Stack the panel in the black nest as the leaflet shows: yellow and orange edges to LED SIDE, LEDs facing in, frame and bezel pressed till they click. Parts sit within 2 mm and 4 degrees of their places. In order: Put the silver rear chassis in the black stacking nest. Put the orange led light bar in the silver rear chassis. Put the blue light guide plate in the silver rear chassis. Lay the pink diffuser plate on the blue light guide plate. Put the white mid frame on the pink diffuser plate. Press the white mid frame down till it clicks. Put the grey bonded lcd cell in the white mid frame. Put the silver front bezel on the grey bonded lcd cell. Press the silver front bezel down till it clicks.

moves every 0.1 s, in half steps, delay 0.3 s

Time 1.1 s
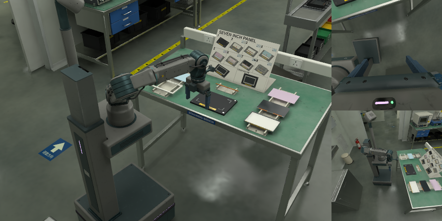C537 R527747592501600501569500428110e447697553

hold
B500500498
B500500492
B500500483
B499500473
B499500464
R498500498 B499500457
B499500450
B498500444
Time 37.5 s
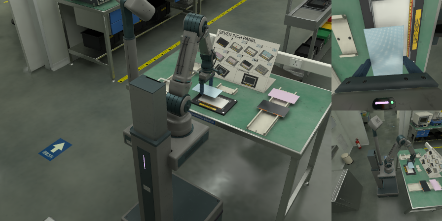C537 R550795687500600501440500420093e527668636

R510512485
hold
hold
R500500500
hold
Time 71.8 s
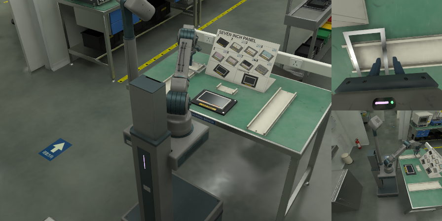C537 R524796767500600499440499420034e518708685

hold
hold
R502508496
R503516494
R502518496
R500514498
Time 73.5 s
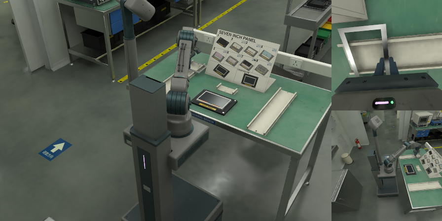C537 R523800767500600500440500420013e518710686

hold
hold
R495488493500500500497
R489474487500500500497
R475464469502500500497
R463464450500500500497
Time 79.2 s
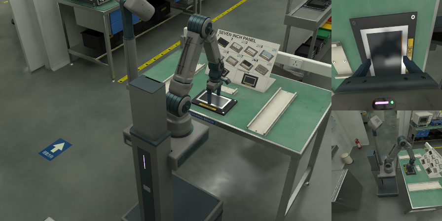C537 R558801676501600500440501420094e531669636

R500496500
R500476500
R500456500
R498438498
R500430500
R500430500
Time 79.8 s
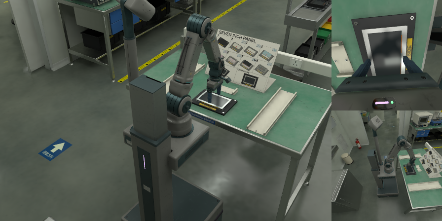C537 R558796676500600500440500420094e528667633

R500440500
R500458500
R500474502
hold
R500498500
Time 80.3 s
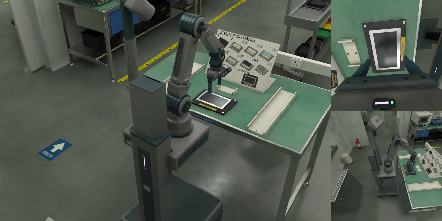C537 R557780676500600500440500420094e520663623

hold
hold
hold
hold
hold
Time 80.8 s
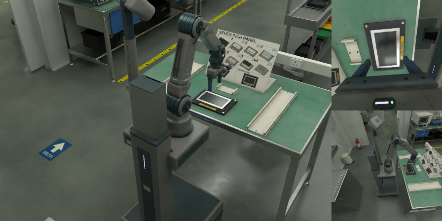C537 R558779676500600500440500420094e519662622

hold
hold
hold
hold
hold
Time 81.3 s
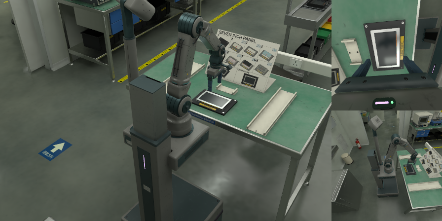C537 R558779676500600500440500420094e519662622

done
